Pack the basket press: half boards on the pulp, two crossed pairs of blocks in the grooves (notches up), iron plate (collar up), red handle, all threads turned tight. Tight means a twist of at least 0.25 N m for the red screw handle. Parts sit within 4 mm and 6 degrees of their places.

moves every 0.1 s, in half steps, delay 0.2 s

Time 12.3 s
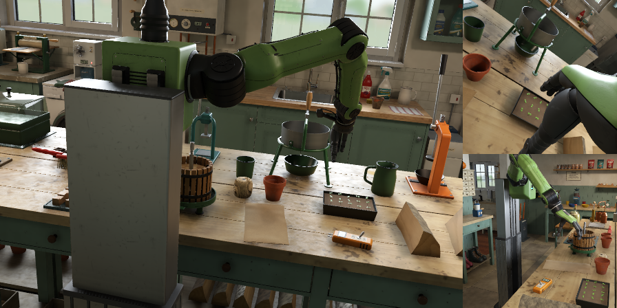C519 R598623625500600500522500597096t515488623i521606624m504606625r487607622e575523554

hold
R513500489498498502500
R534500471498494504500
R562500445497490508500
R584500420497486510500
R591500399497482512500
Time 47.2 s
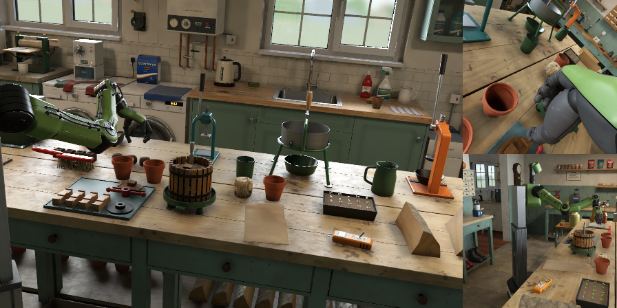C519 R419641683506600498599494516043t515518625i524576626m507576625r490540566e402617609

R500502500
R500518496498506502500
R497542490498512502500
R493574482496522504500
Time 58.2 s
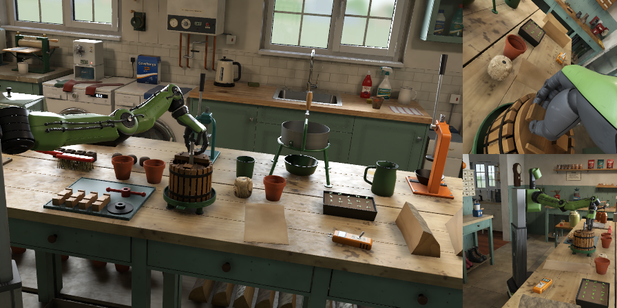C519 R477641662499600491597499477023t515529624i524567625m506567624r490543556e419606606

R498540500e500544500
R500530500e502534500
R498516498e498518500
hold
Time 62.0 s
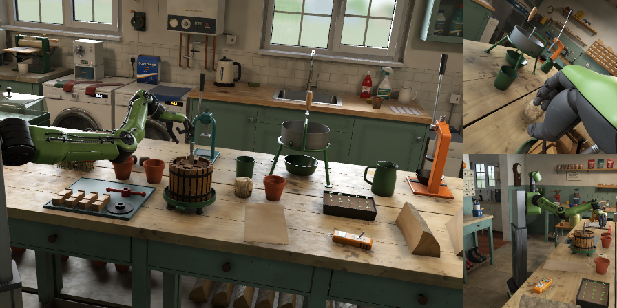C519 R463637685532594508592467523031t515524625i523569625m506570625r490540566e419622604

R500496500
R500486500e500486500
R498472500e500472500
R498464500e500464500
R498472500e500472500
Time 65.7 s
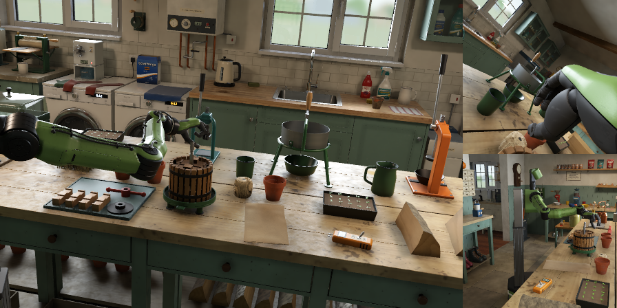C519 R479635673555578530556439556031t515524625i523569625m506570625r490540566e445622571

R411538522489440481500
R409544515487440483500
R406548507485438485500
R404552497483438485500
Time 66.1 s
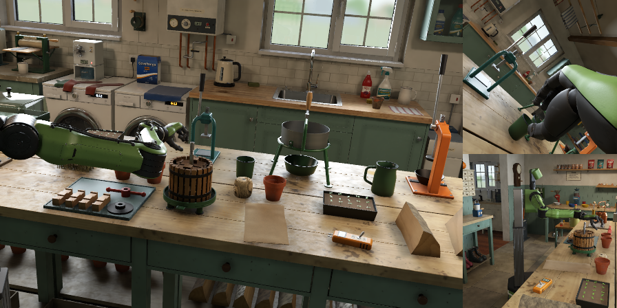C519 R461642680550573547517438577031t515524625i523569625m506570625r490540566e449618566

R405552487481438487500
R404552479479436489500
R404550469477436492500
R403546461475436494500
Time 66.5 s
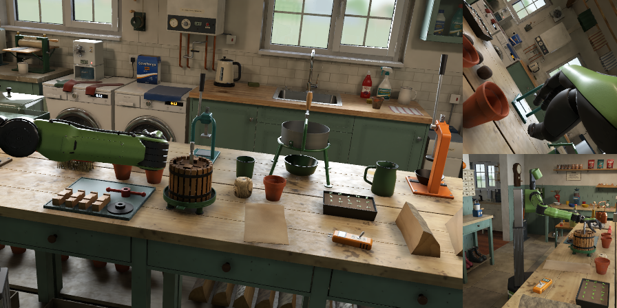C519 R441653679534575557475449582031t515524625i523569625m506570625r490540566e451612563

R404544453475438494500
R406540445474438496500
R407536437472438498500
R409532428472440498500
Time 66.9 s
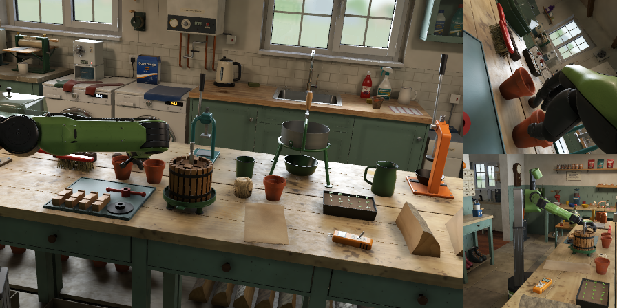C519 R420663670513583555438464570031t515524625i523569625m506570625r490540566e452600566

R412528420470440498500
R415524412468440498500
R421520407468442498500
R429516407470446500500
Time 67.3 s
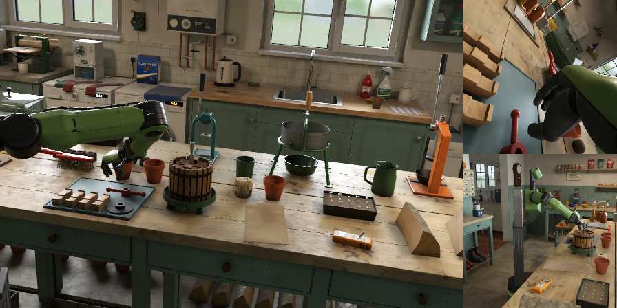C519 R402670656496591541415476546031t515524625i523569625m506570625r490540566e448589573

R442514414474454500500
R459508433480466499500
R473504454486478499500
R486502477492488499500
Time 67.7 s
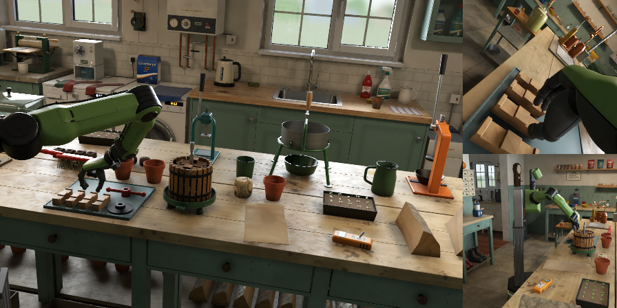C519 R386674634485598515402483512031t515524625i523569625m506570625r490540566e442581582

hold
hold
hold
hold
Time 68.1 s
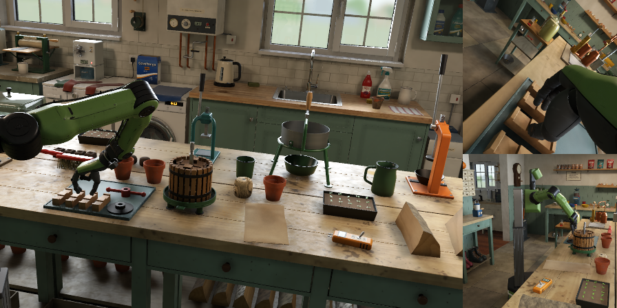C519 R384675630485599509401485505031t515524625i523569625m506570625r490540566e439578585

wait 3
R498508500500506496500
R496516502499510490500
R496520500501510488500
R498520500505508490500
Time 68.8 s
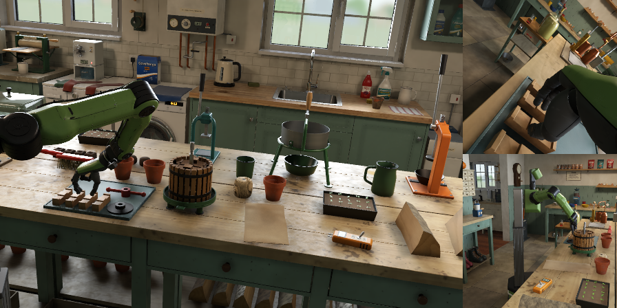C519 R384675630486599509401485507031t515524625i523569625m506570625r490540566e439578585

R498518498508506493500
R500514498506504494500
R500510498506504494500
R498510500506504494500
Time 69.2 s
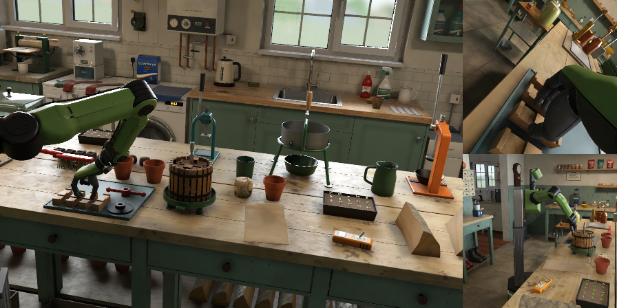C519 R383680630494599513401492513031t515524625i523569625m506570625r490540566e438578586

R500510500506504494500
R502512498506502494500
R502512498506504494500
R502512498504504494500
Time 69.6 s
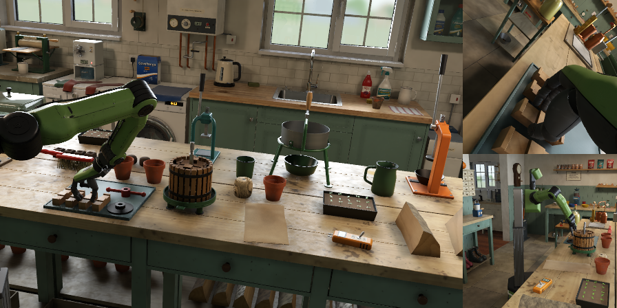C519 R384682630499599516401497516031t515524625i523569625m506570625r490540566e438578587

R502510500
hold
Rm500501501
hold
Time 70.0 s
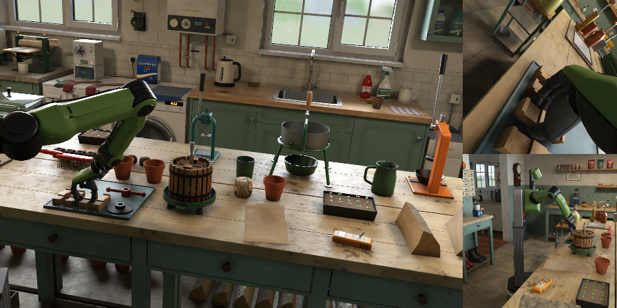C519 R384683630502598519401499517030t515524625i523569625m506569624r490540566e438579587

Rt500505500i500496500m500499501
Rt500506500m500497501
Ri500496500
Rt500501500i500499500m500497501
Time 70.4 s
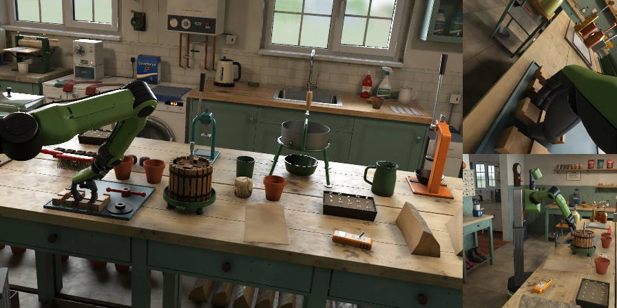C519 R384683630501598519401498517027t515526625i523567625m506568624r490540566e438579586

Rt501507498i500497499m500499500r500500499
Rt502522493i499490497m500494498r500500497
Rt504534486i498485495m500489495
Ri498485495r500500497
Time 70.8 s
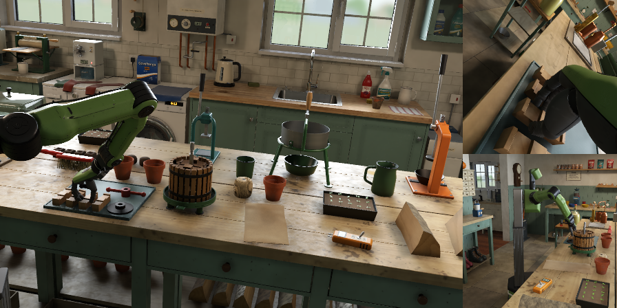C519 R384683630501598519401498517023t515528625i524566625m506565624r490540566e438579586

Rt503531488m500489496r500500497
R504506502496498500500t503529488
R504500502494496502500t503528489m500490496r500500497
R504496502492496505500t502525490i498487496m499491497r500501497
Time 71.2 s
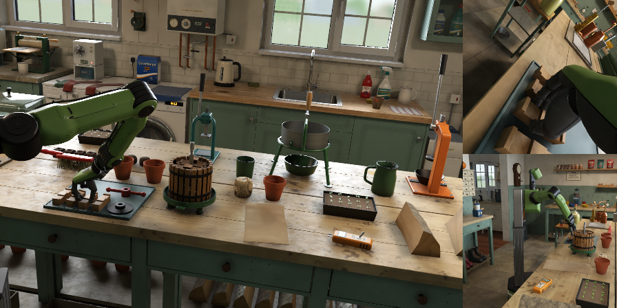C519 R384683630501598519401498517020t515530624i524565625m506565624r490540562e438579586

R502488502490496507500t502523492i498488497m499491497
R502482500491494509500t501516495i499492498m499494498r500501497
R502478500491492509500t501514496m500494498
R502474502489492509500t501513496m500495498r500501498
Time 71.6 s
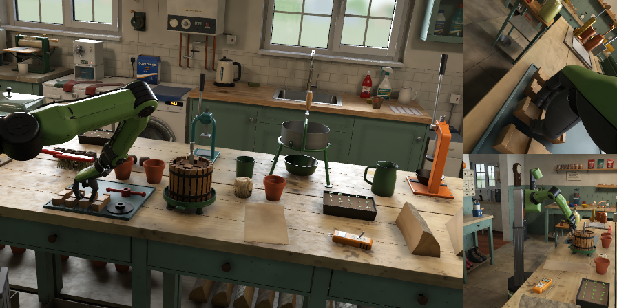C519 R384681630496599514401494514021t515530624i523566625m506566624r490541559e438579586

R502470504489492509500i499492498
R506462506489490511500r500501499
R513456509491488511500t502515496m500494498
R534452522495484508500i499491498
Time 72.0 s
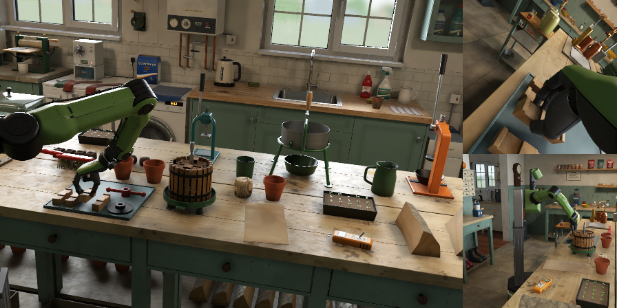C519 R384676630488599506401488509021t515530624i524566625m506566624r490542556e437577587

R552454530500482506500m500493498
R552464528502486504500t502517495i499491497
R540478521504492502500t502519494i498490497m500492497
R521490511502496500500t502520494
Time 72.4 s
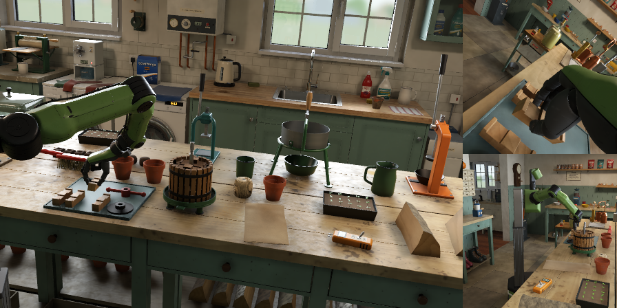C519 R392666635482598501402482498021t515530624i524566626m506566625r490543556e437575587

Rt503521493i498489497m499491497
hold
R498500500
Rt502520494m500492497 B500500501
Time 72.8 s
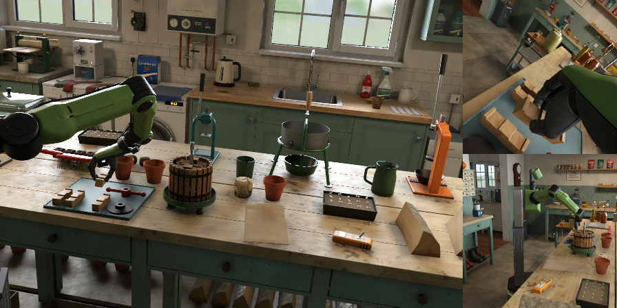C519 R396664637482598502402482495021t515530624i523566625m506566625r490543556e437575587

B500500509
B500500519
Rt502518494i499490497 B500500524
Rt502515496i499492498m500494498 B500500515
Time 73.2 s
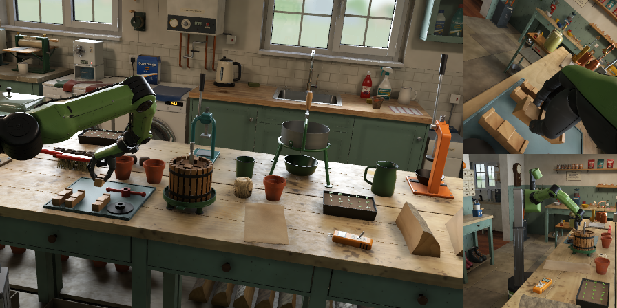C519 R394664638482598502402482494021t515530624i523566625m506566625r490543556e436575587

Rt501511497i499493498m500496498
hold
Ri499494498
hold
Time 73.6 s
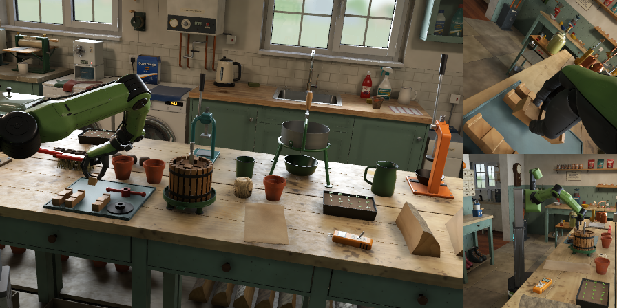C519 R389664640482598501402482490022t515529624i523566625m506566625r490543556e432575592

Rt502513496i499493498m500495498
Rt502514496i499492498m500494498
Rt502515496
Rt502516495i499491498m499493498
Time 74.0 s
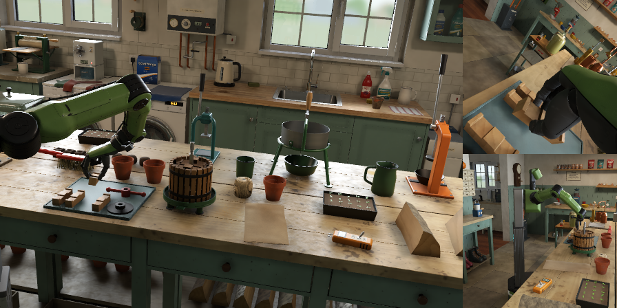C519 R389664640482598501402482490022t515530624i523566625m506566624r490543556e432575592

hold
hold
R521490511
R550478520500498502500
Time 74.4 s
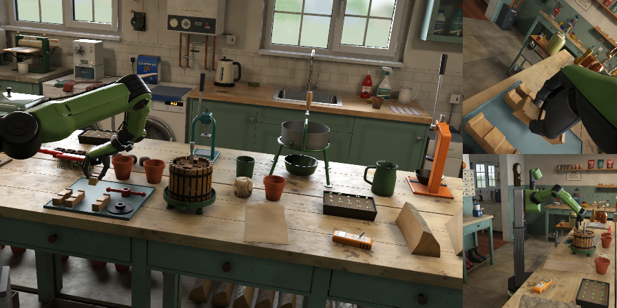C519 R389664640482598501402482490021t515530624i523566625m506566625r490543556e432575592

R580462530t501514496m500494498
R603452533500500502500
R615444532502506500500t502516495m500493497
R618440526502510498500t502518495i499490497m500492497
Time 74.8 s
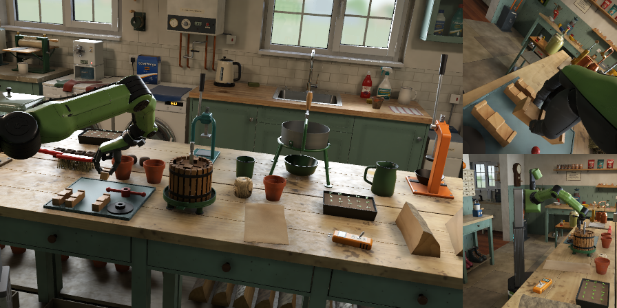C519 R401659644481598501402481489021t515530624i523566625m506566625r490543556e433576591

R618436522504514496500t502519494i499489497m500491497
R617438516505516492500
R619440511507520489500m500492497
R619442505509522485500t502518494
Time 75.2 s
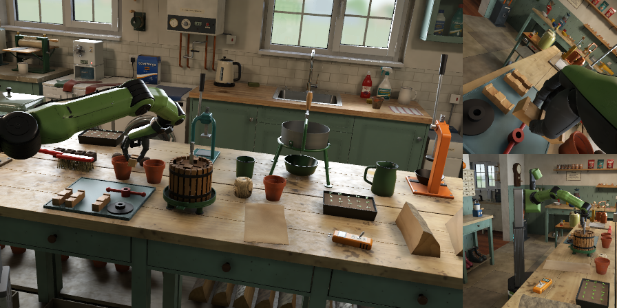C519 R426646650482598505402482497021t515530624i524566625m506566625r490543556e435578590

R618456499511524483500
R612474492513524481500
R591496487513518483500t502517495i498491497
R567514487511510485500
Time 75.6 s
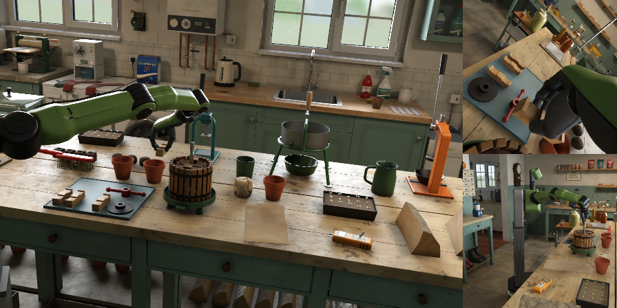C519 R451636651493599514401491511021t515530624i524565625m506566625r490543556e436581589

R543524491507506489500
R528524494504504494500
R514514497502502496500t501513496i500493498m500495498
hold
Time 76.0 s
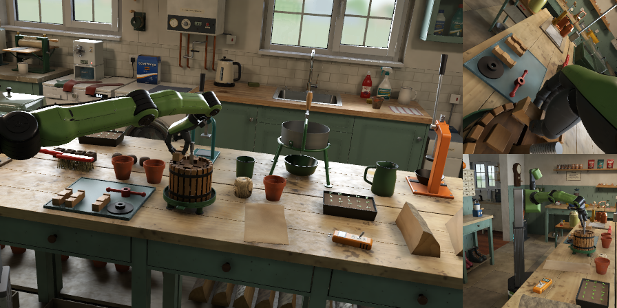C519 R464639649502598521402498518021t515530624i523566625m506566625r490543556e439586587

hold
Rt502514496i499492498m499494497
R500500500500502500500t502515496
R506504500502504500500
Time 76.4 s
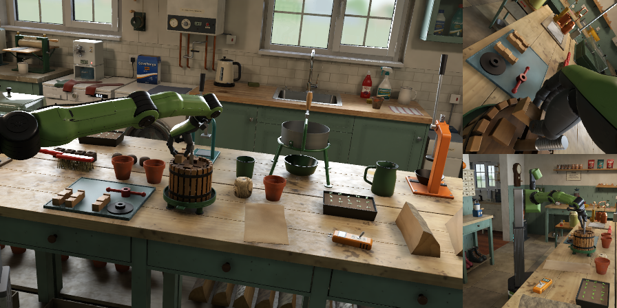C519 R465640648504598521402500519021t515529624i524565625m507566625r490543556e439587587

R510508497t502516496m500493498
R508510497502502498500i498491498
R504510500t502516495
R500508500
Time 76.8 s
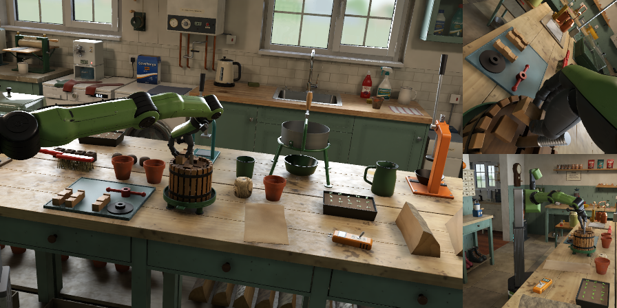C519 R466641648504597522402500521021t515529624i524566625m506566624r490543556e440587586

R498506500t501514496i499492498m500494498
R500506498t501513497
R504508498500500498500t501512497
R504510498i499493498m499495498
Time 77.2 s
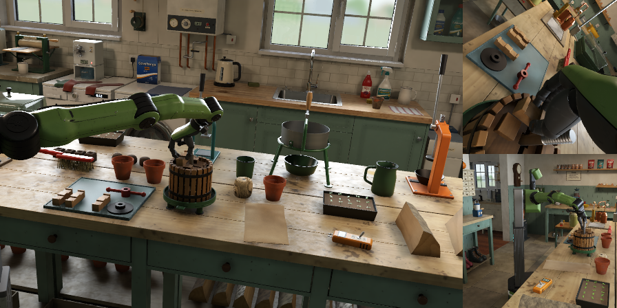C519 R467643648505597522402500521021t515530624i523566626m506566625r490543556e440587586

R500512500
R498510500t501511497i499494498
R498506500m500496498
R498502500
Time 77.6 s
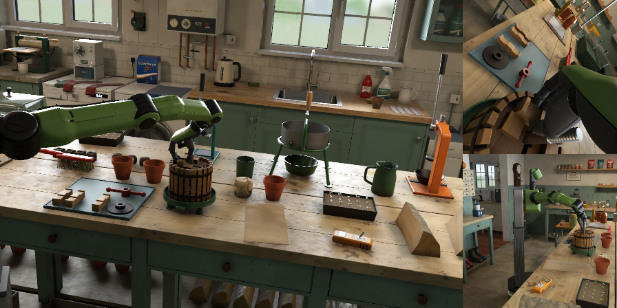C519 R467645648506597522402501521022t515529625i523565625m506566624r490543556e440588586

Rt501512496
Rt502514496i500493498m500495498
Rt502515496m500494498
R500500500t501512497i499494499m500495499
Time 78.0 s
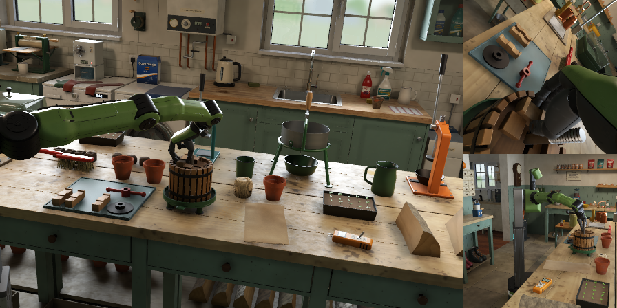C519 R467646648506597522402501521022t515529624i523565625m506566624r490543556e440588585

Rt500504499i499498499m500498499
Rt500499500i499501500m500501500
Rt500498500i500502500m500502500
Rt500497500i500504500m500504500
Rt500497500i500504500m500504500
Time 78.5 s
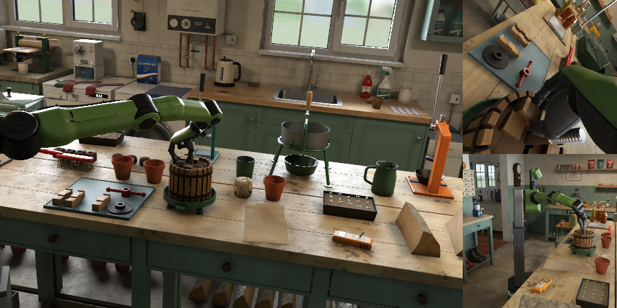C519 R467646648506597522402501521023t515528624i523566625m506566624r490543556e440588585

Rt500497500m500501500
Rt500497500m500500501r500498504
R500498500m500501501r500497506
R500482500r500497507
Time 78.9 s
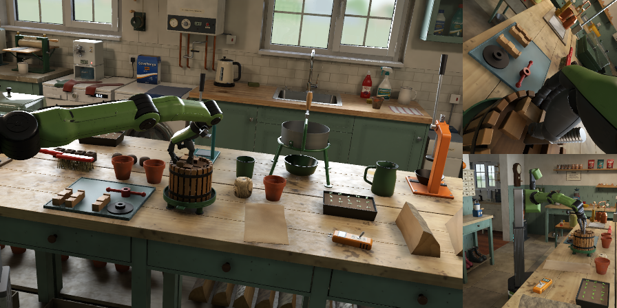C519 R467646648506597522402501521031t515525624i523570625m506570624r490543556e440588585

R498464500498500502500r500499506
R490456499498500504500
R480462497497498508500r500501503e496488504
R464482499493496515500
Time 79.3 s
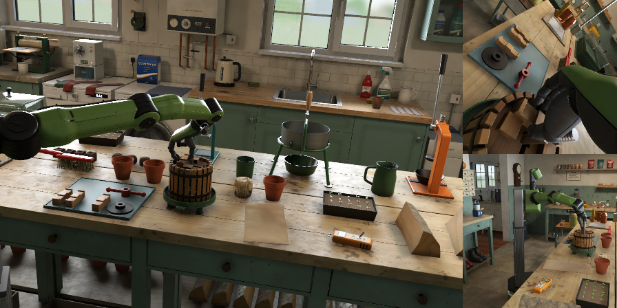C519 R467644648506597522402501521033t514523624i523571625m506571625r490540562e440587586

R450504500491496517500t501501500
R452508501491494515500t501506499i500498500m500498499r500500499
R462510499493496511500t500501500i500501500m501500500r500499500
R478506498496498506500i500499500m500499500r500499500
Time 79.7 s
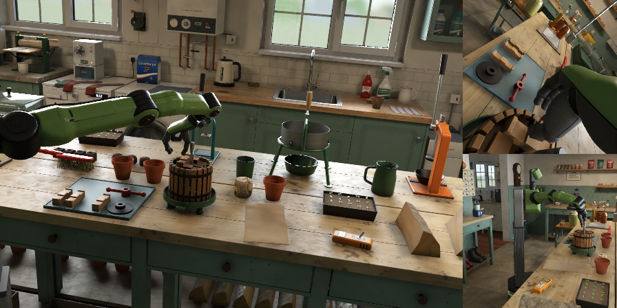C519 R460638648496598517402493519033t515523624i523571625m506571625r490540566e439585586

Rr500500501
Rt500499500
hold
hold
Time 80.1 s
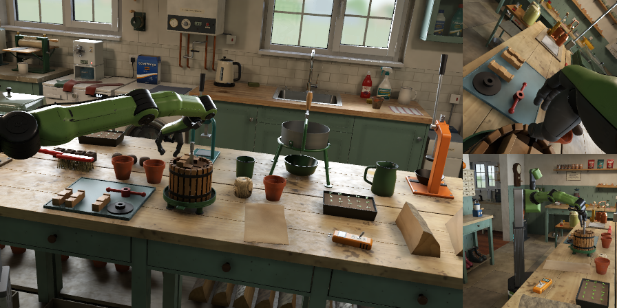C519 R455640648491599514402489517031t515524624i523570625m506570625r490540566e439585586

hold
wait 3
B500500505
B500500519
B500500535
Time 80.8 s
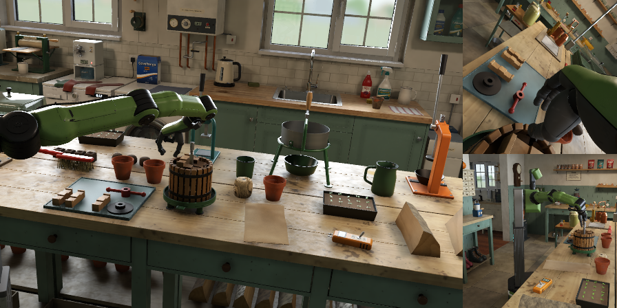C519 R455640648491599514402489517031t515524624i523569625m506570625r490540566e439585586

R496498502 B500500544
R494498504 B500500538
B500500522
R502500496
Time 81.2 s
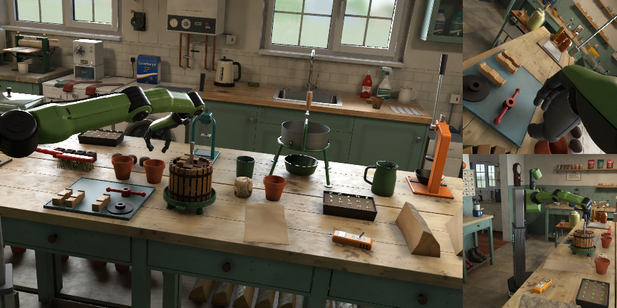C519 R440640658490599513401489508031t515524624i523569625m506570625r490540566e432585594

R508500493
hold
hold
hold
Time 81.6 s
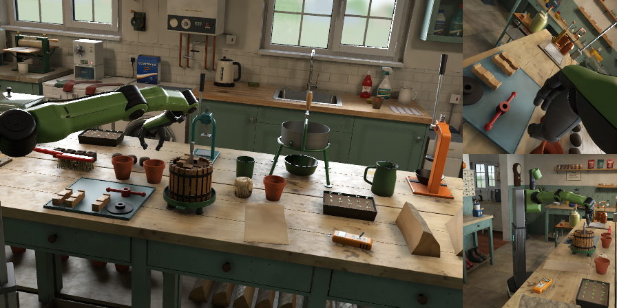C519 R437640660489599513401489506031t515524624i523569625m506570625r490540566e429585598

hold
hold
hold
R500504500
